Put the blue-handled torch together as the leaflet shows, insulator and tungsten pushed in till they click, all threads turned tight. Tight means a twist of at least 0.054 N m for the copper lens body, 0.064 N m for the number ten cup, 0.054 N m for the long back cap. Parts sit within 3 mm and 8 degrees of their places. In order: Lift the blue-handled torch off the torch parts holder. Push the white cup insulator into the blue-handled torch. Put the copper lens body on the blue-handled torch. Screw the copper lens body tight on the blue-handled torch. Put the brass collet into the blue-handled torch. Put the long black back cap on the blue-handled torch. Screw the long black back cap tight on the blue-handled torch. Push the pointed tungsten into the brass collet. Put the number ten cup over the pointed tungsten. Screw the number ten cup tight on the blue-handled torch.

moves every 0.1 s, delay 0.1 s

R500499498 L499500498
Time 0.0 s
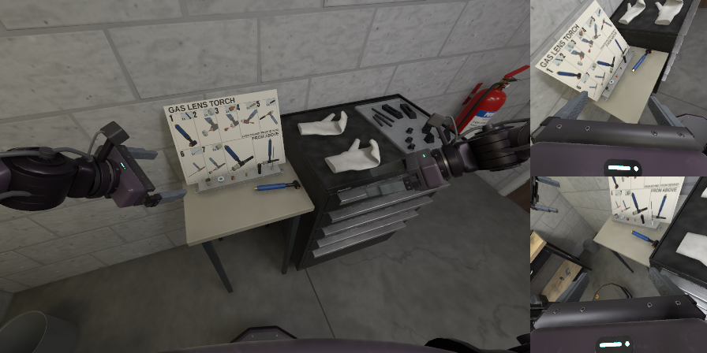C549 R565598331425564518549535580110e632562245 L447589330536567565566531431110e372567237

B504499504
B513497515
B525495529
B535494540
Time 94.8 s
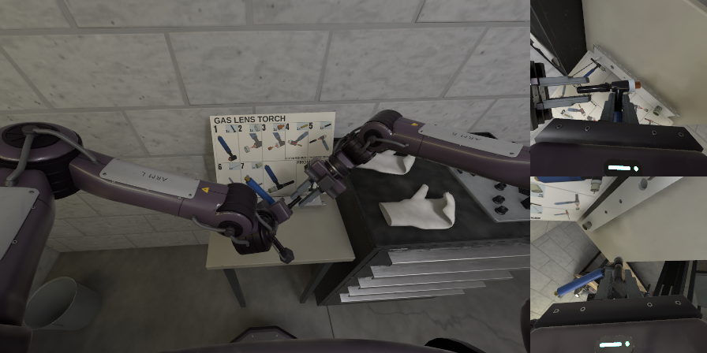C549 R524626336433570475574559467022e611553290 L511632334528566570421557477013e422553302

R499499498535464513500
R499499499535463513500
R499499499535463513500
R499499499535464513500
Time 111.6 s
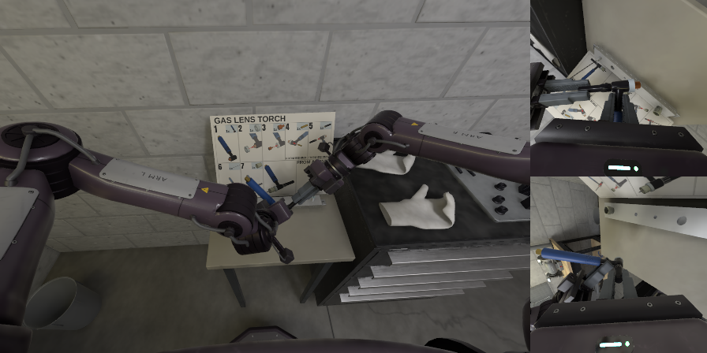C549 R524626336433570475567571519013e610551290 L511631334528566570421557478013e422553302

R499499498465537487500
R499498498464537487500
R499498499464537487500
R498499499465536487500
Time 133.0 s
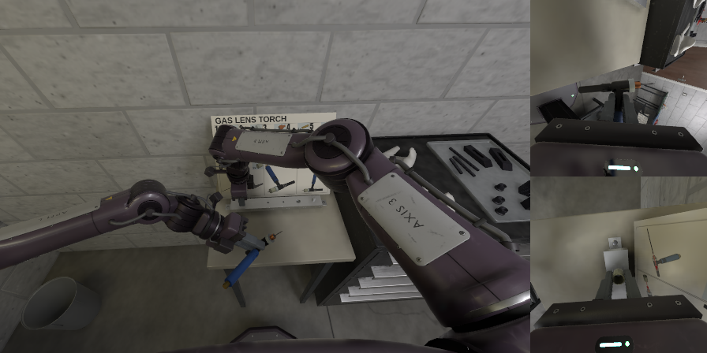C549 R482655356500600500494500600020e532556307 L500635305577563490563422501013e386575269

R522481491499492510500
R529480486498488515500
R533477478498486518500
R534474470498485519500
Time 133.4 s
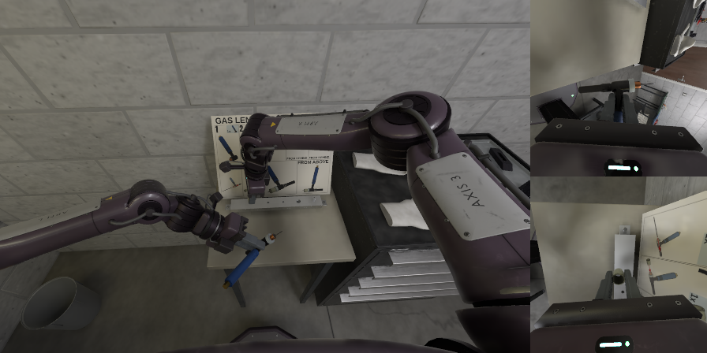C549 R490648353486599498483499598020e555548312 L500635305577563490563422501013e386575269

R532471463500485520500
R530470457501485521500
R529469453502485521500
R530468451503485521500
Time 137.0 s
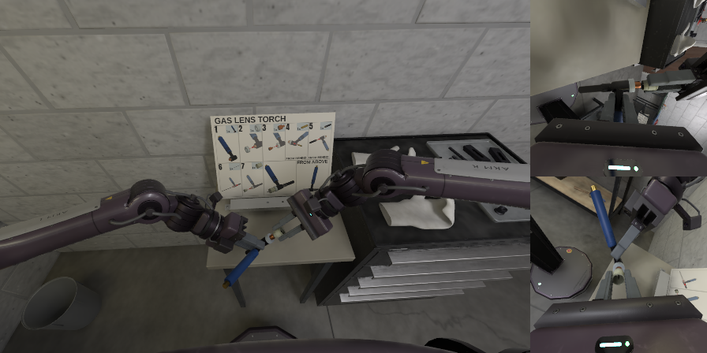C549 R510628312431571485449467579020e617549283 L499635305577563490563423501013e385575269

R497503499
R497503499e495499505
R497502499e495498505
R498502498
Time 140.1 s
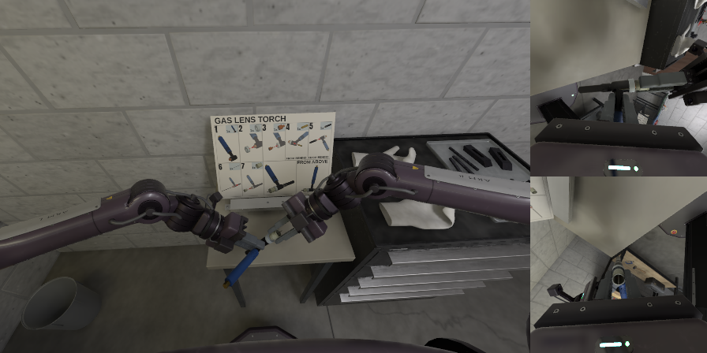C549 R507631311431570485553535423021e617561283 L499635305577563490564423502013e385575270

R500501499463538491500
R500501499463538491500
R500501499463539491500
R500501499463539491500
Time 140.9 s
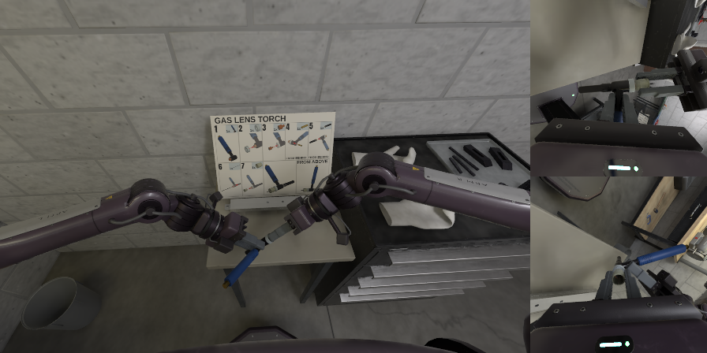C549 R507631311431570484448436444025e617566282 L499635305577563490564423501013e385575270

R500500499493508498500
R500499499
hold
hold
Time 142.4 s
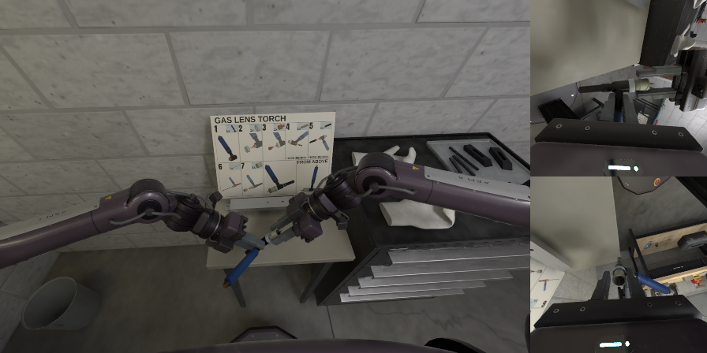C549 R507631312431571485512491401030e617563283 L499635305577563490563423502013e385575269

R500499499538462508500
R500499499538462508500
R500500498537461508500e498492504
R500500499537461508500
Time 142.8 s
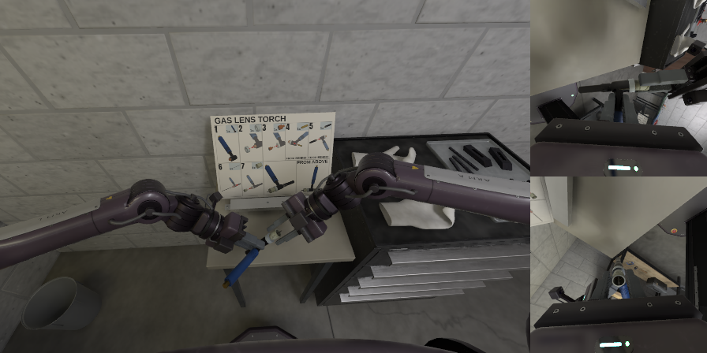C549 R507631312431571485561545434030e617561283 L499635305577563490563423502013e385575269

R500499499538462508500
R500499499538461509500
R500499498537461508500
R500499499537462508500e497491504
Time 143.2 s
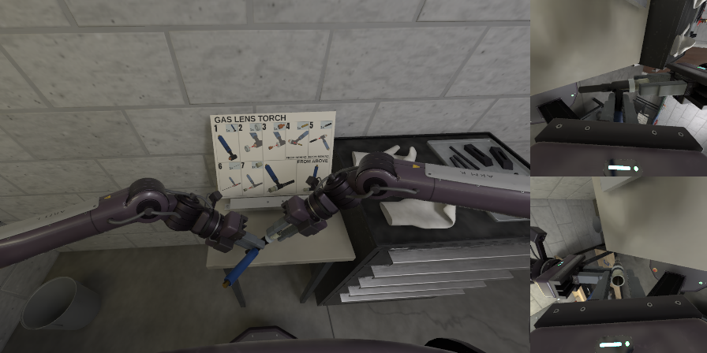C549 R507631311431571485570570510030e617557284 L499634305577563490563423502013e385575269

R500500499537462509500
R500500499538462508500
R500500498538461508500
R500499499537461508496
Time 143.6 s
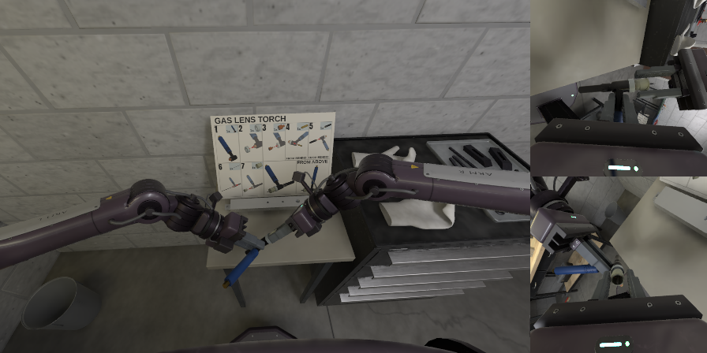C549 R507631311431571485535551579030e616555285 L499635305577563490563423502013e385575269

R500499499537462508500
R500499499535464508500
R500499499522478505500e498493503
R500499499508492502500
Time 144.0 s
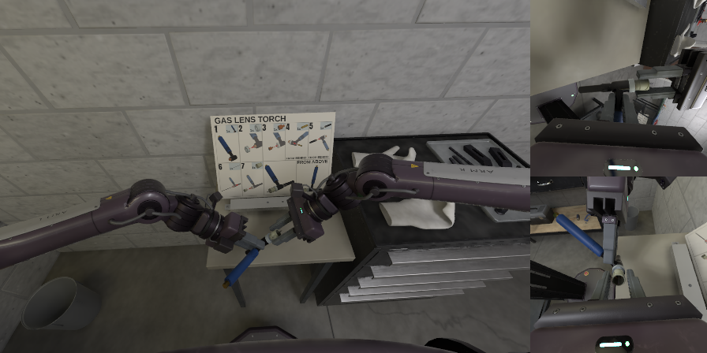C549 R507631311431571485478500598029e616552285 L499635305577563490563423502013e385575269

R500499499501499500496
R500500499
R500500499500500500496
hold
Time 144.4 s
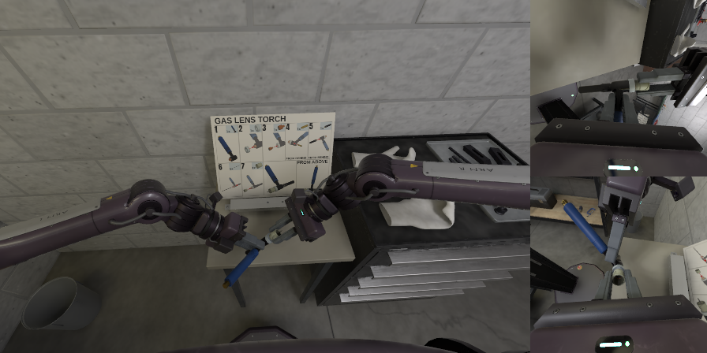C549 R507631311431571485472493596022e615551286 L499635305577563490563423502013e385575269

hold
R500499499484516496506
R500499499468533493500
R500500499463538492500
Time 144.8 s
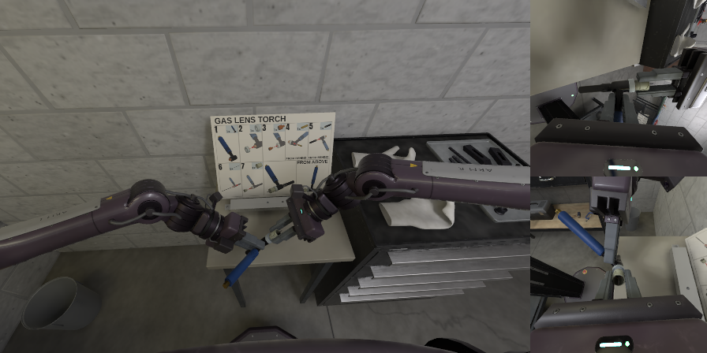C549 R507631311431571484488510599021e615552286 L499635305577563491563423502013e385575270

R500500499463538492500
R500500499463539492500
R500499499464539491500
R500499499463539491500e500503499
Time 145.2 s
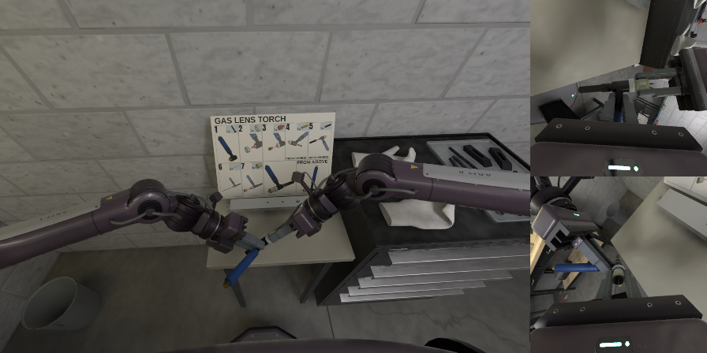C549 R507631311431570484544559568021e616556285 L499635305577563490564423502013e385575270

R500500500463539492500
R500500500463538491500
R501500500463538491500
R501500500464539491500
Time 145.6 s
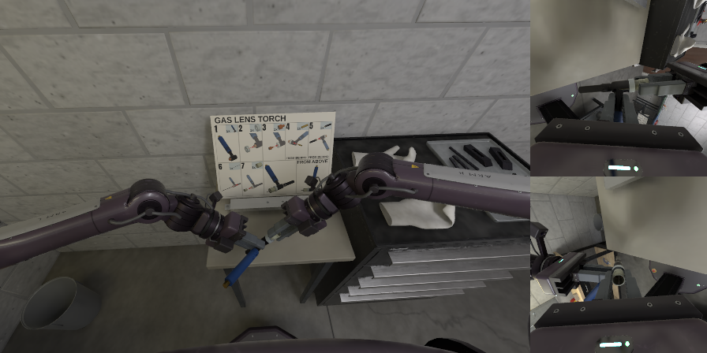C549 R507631311431570484572569494021e617558284 L499635306577563491563423502013e385575270

R501500499463539491500
R500500499463539491500e499503501 L499499498
R500500499463538491500
R500500500463538491500
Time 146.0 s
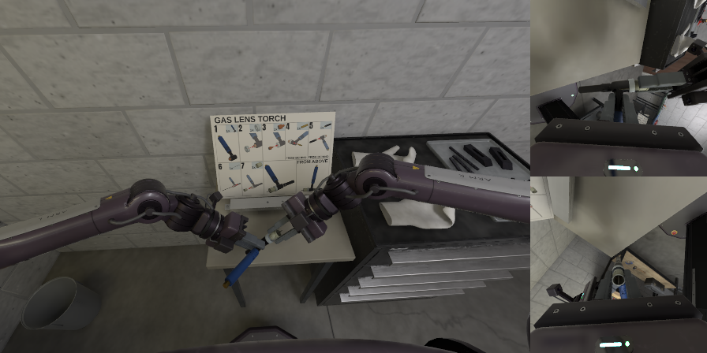C549 R507631311431570485553536423021e617560283 L499635305577563490563423502013e385575270

R501500500463539491500
R501500499463539491500
R501500499463539492500
R501500499463538492500e499504500
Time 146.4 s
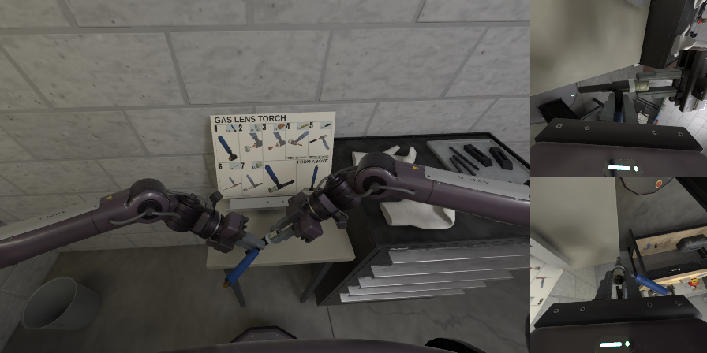C549 R507631311431571485500479402021e617563282 L499635305577563490563423502013e385575270

R501500500463538491510
R500500500463539491509
R500500499465536492500
R501499499478523495500
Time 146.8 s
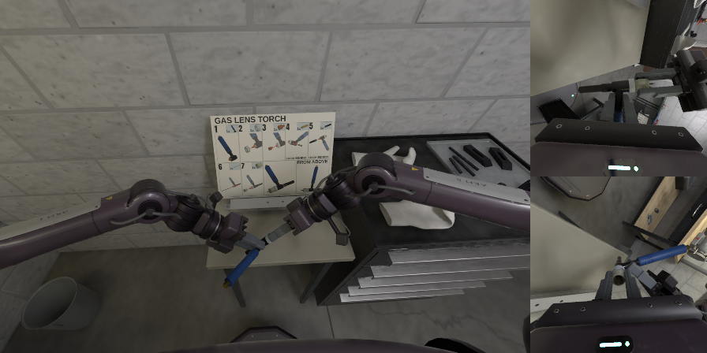C549 R507631311431571484447436444022e617566282 L499635305577563490563423501013e385575270

hold
hold
hold
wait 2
R500500499516484504500
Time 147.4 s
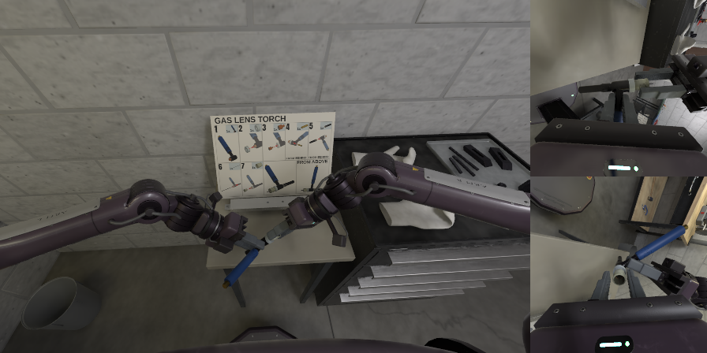C549 R507631311431571485439432459030e617567282 L499635305577563490563423502013e385575269

R500500499532468507500e498493505
R500499499537462508500
R500498499538461508500
R499499499538461508500
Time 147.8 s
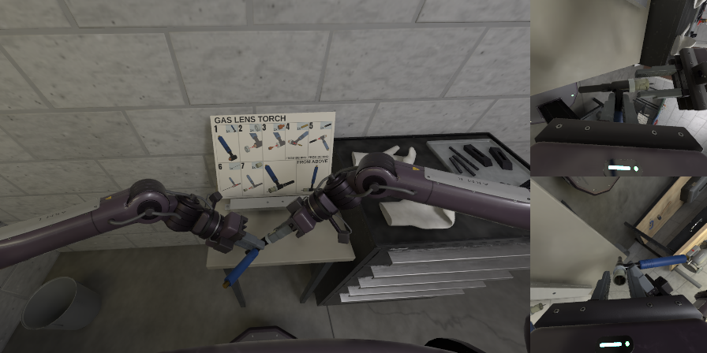C549 R507631312431571485468451419030e617564282 L499635305577563490563423502013e385575269

R500500498537462508500
R500500498537462508500
R500499499538462508500e499491503
R500499499538461508500
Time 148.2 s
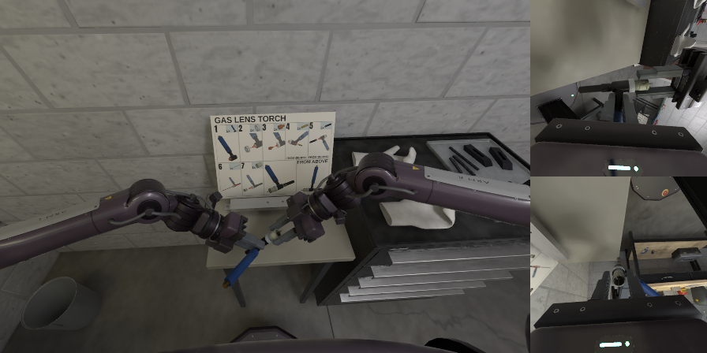C549 R507631311431571485526505404030e617563283 L499635305577563490563423502013e385575269

R500499499537461508500
R500499499537462508500
R500500499538462508500
R500499499538462508500
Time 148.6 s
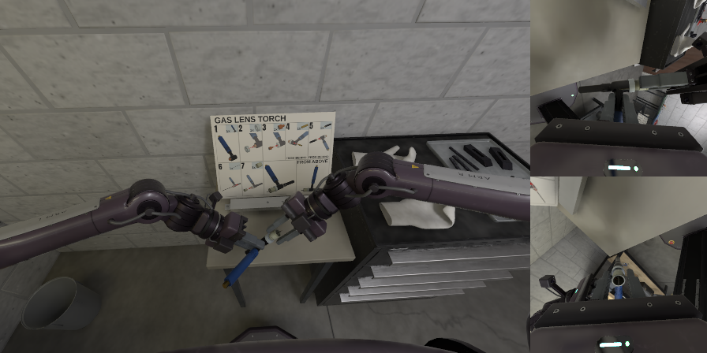C549 R507631311431571484568555451030e617559284 L499635305577563490563423502013e385575269

R500499498537462508500e498494504
R500499499537461509500
R500500499537461508500
R500500499538462508500
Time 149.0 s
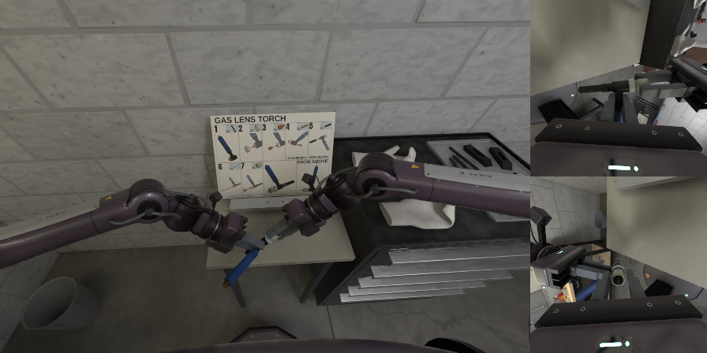C549 R507631311431571485565570530030e617557284 L499635305577563490563423502013e385575269

R500499499538462509500e499491504
R500499499537461508500
R500499499537461508496
R500500499538462508500
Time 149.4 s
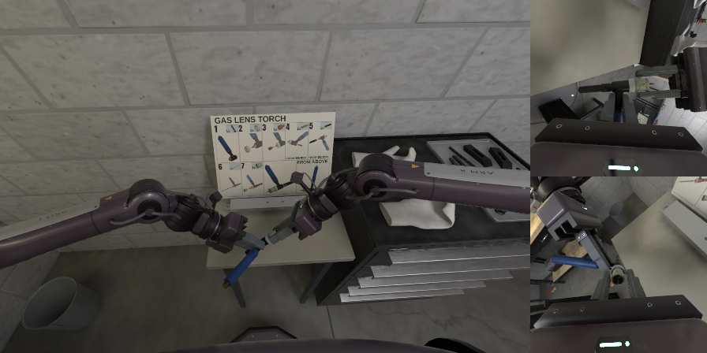C549 R507631312431571485521540589030e616554285 L499635305577563490563423502013e385575269

R500500499535465508500
R500499498522478505500
R500499499508492502496
hold
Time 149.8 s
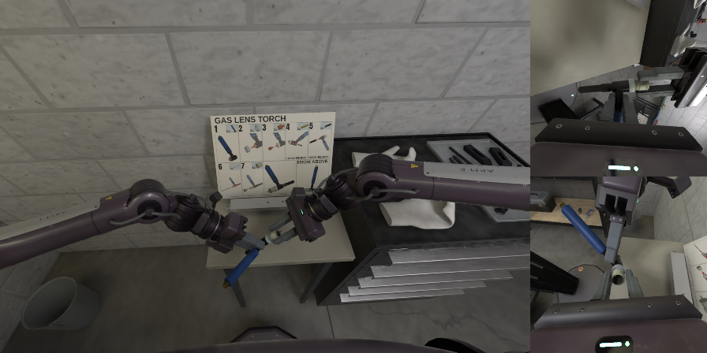C549 R507631311431571485473494596026e616552285 L499635305577563490563423502013e385575269

R500500499499500499496
hold
R500499499500500500500
hold
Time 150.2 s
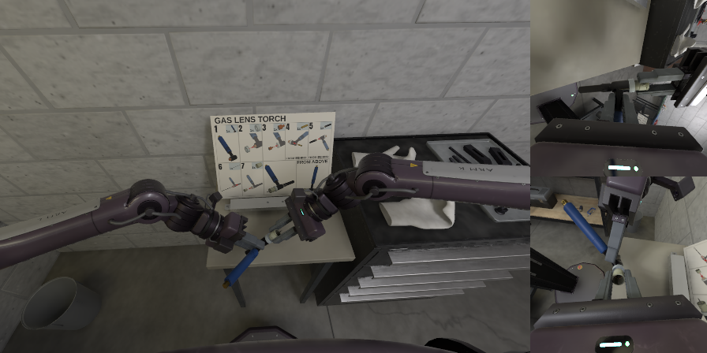C549 R507631311431571485471493596021e615552286 L499635305577563490563423502013e385575269

R500499498500500500496
hold
R500500499498503500500
R500500499484516497500
R500499499470531493500
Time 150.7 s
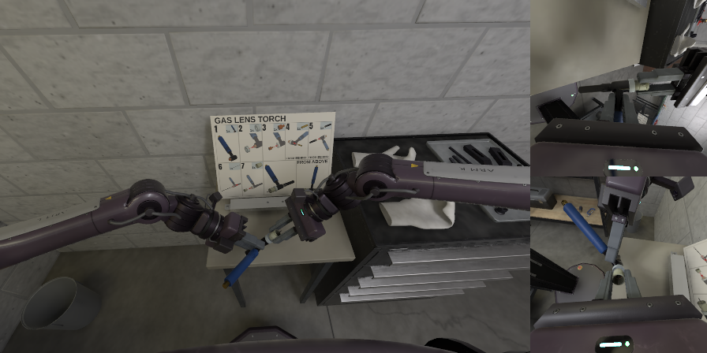C549 R507631311431571485472493596021e616552285 L499635305577563490563423502013e385575269

R500499499464537492500e500504501
R500500499463538492500
R500500499463539492500
R500499500463539492500
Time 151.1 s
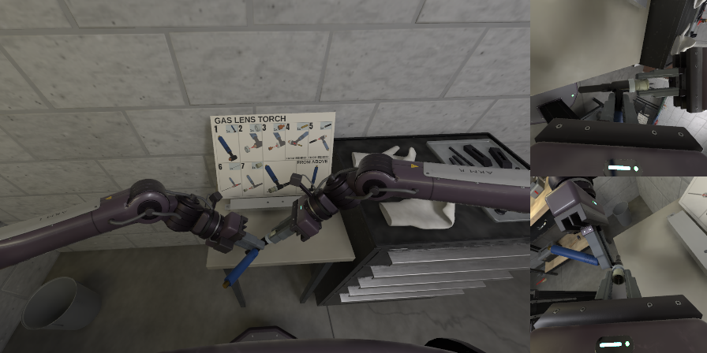C549 R507631311431571484524543587021e616554285 L499635305577563490563423502013e385575270

R500499499463539491500
R500500500463539491500
R500500499463538492500e500504499
R501500500463539491500
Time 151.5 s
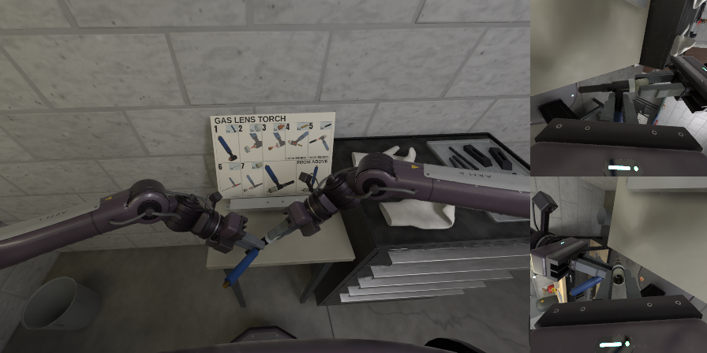C549 R507631311431571484567571524021e617558284 L499635306577563491563423502013e385575269

R501500500463539491500
R500500499463539491500
R501500499463538491500
R501500500463538491500
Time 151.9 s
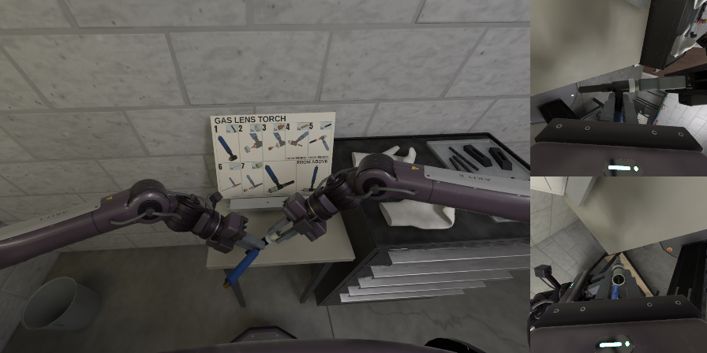C549 R507631311431571485566552446021e617560283 L499635305577563490563423502013e385575270

R501500500463539491500e499503501
R501500500463539491500
R501500499463538492500
R501500499463539492500
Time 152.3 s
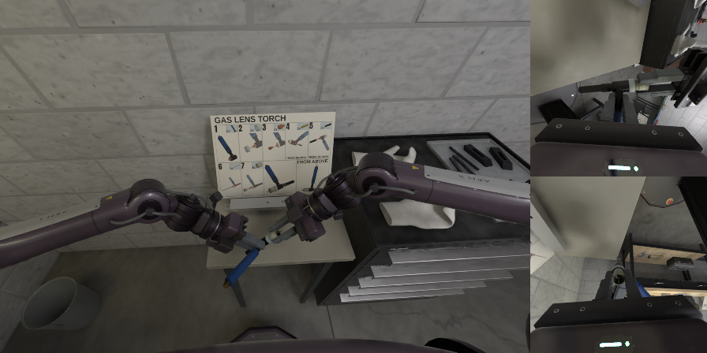C549 R507631311431571485529508405021e617562283 L499635305577563490563423502013e385575270

R501500500463539491500
R500499500462539491500
R499499500463539492500e499504500
R499499500465537493500
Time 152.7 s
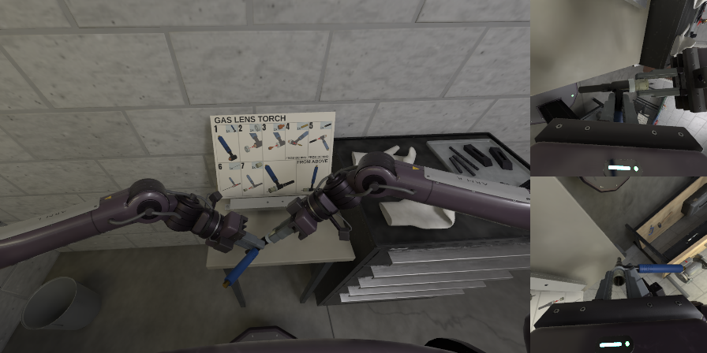C549 R507631311431571484465449422021e617565282 L499635306577563490563423502013e385575269

R500499500478523495500
R501500499493508498500
hold
hold
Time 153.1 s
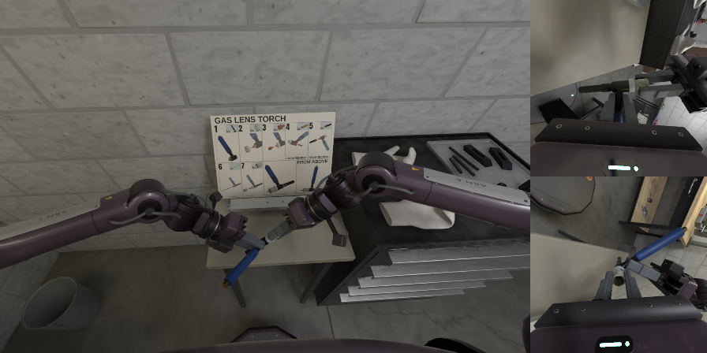C549 R507631311431571484440432459021e617566282 L499635306577563490563423502013e385575270

R500499500500501500513
hold
hold
hold
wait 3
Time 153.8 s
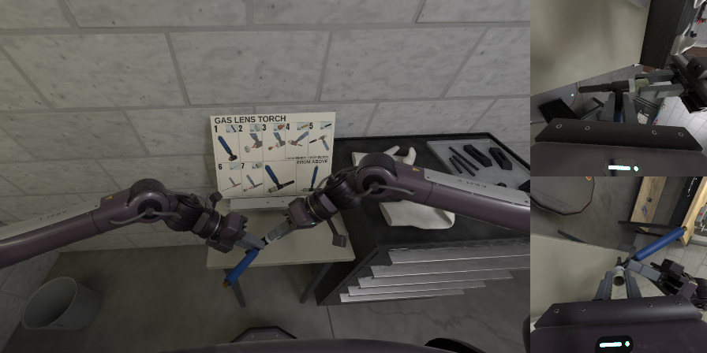C549 R507631311431570484440431459022e617566282 L499635305577563490563423502013e385575270

hold
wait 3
R502498500
R505495500
R511488501
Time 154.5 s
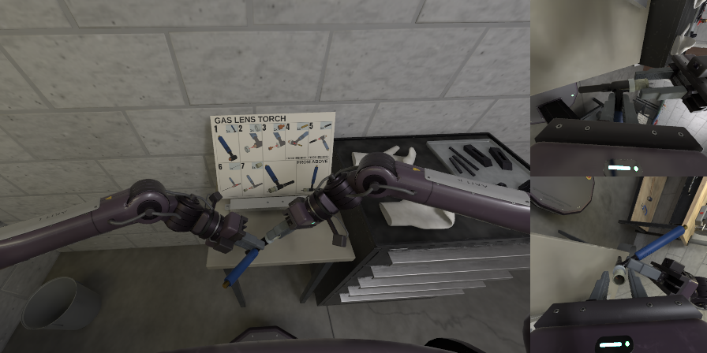C549 R508631312431571485439432460034e617566281 L499635305577563490563423502013e385575269

R517482502
R525479503 L501499499501501500500
R531478503 L505500501503502500500
R537479502 L515504506510507501500
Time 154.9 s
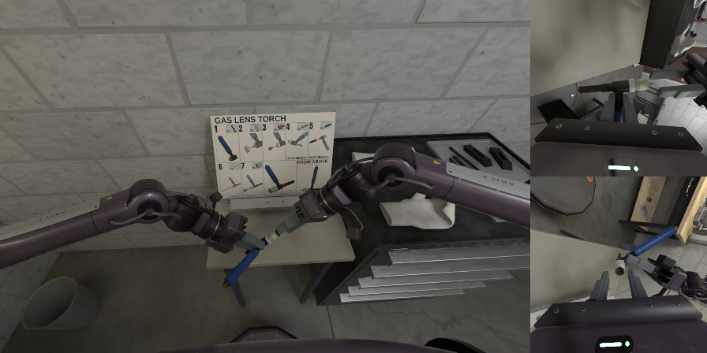C549 R515624313431571485439432459034e621562276 L499635305577563490563423501013e385575270

R540481501 L525508511517514502500
R543482501 L537512518524521502500
R543483502 L545514522529525503500e545500544
R543483502 L548515523531528503500
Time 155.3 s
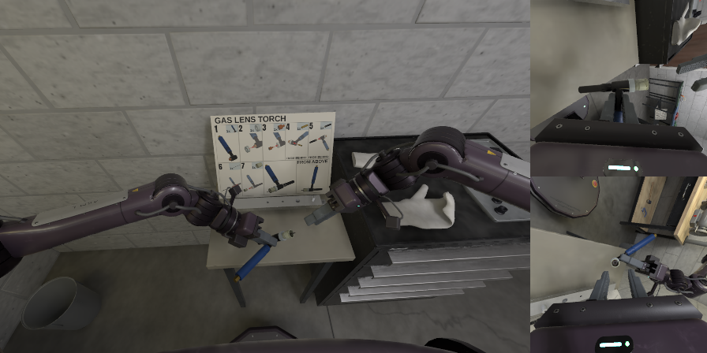C549 R532615314431571485439432459034e628557265 L510639311574567490562427470013e395577281

R543482501 L548514523531529503500
R542481501 L548514523530530503500
R541482500 L547514523530530503500
R539483500 L546515523529530503500
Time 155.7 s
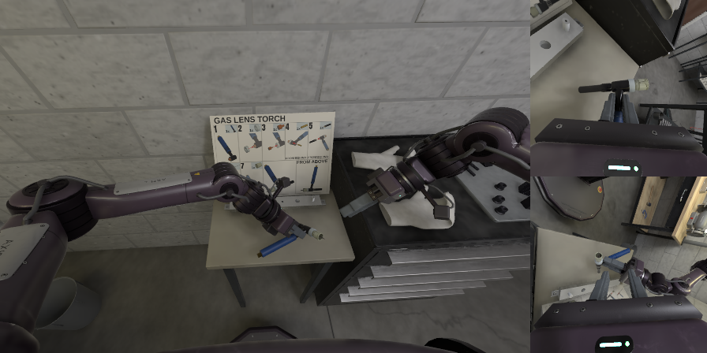C549 R551608315430570485439431460034e630554256 L531646321566574491538456419013e418575297

R535484500 L544514522526530503500
R524489500e500494501 L532511516519522503500
R513494500e500492502 L519510510512514502500
R506496500e499492503 L512510507509510501500
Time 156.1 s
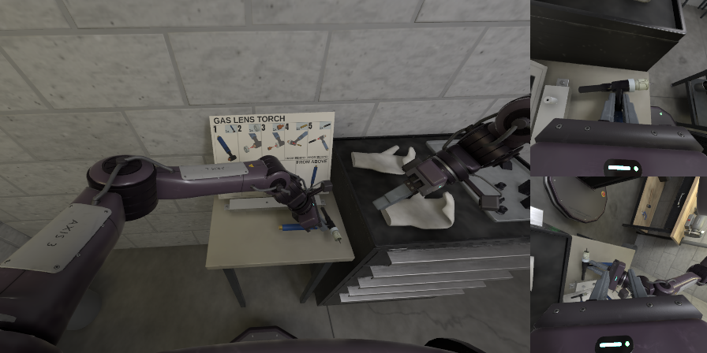C549 R566602316430570485440431460034e630552252 L549653330559580493500491400013e444570304

R503497499e499493502 L508511505506507500500
R501498499500500499500 L504513502504503500500
L501513499
L500508499500501500500
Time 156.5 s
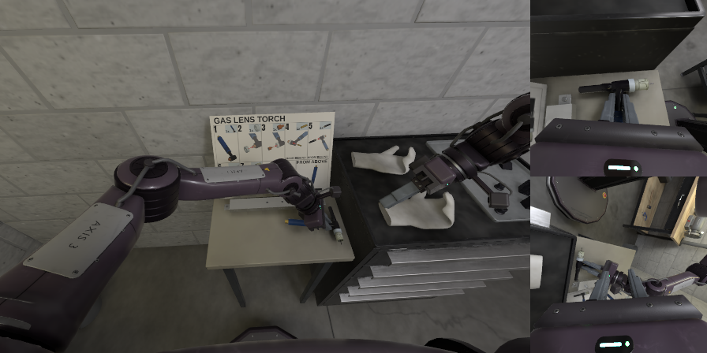C549 R569600316431571485439432459034e631550252 L554658333558581495489501401013e452571303

L499504499
L498502499
hold
L499500499
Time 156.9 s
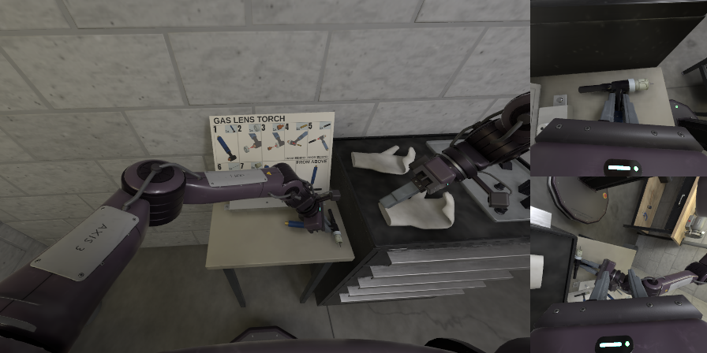C549 R569601316431571485439432459034e630550252 L554661333557582494488501401013e454572303

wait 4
R498499499
hold
hold
L499500499500500499523
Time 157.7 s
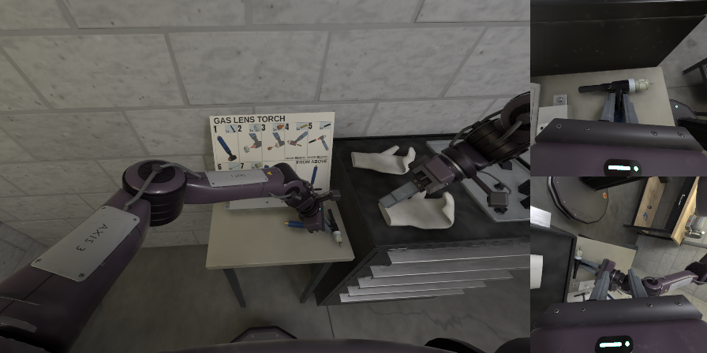C549 R569601316431571485439432459034e631550253 L554661333557582494488501401013e454572303

hold
hold
hold
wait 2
L499498498501500500500
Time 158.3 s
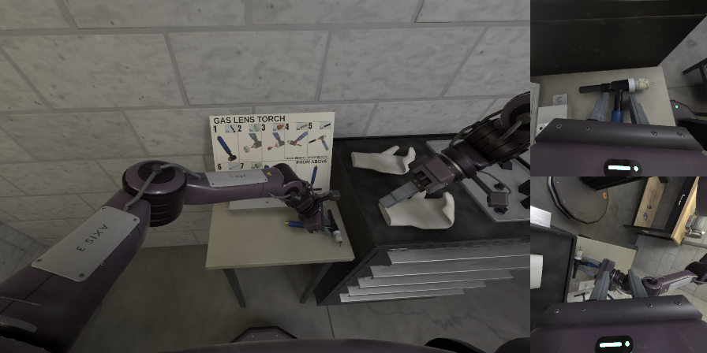C549 R569601316431571485439432459034e630549253 L554662333558581494488501401036e454572303

hold
hold
hold
hold
L495494499
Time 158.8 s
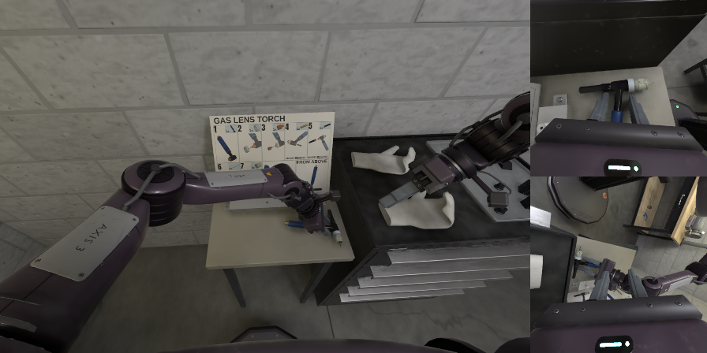C549 R569601316431571485439432459034e631550253 L554662333558582495488502401036e454572303

L491488499
R498499498 L486480500
L481474500
L479471501
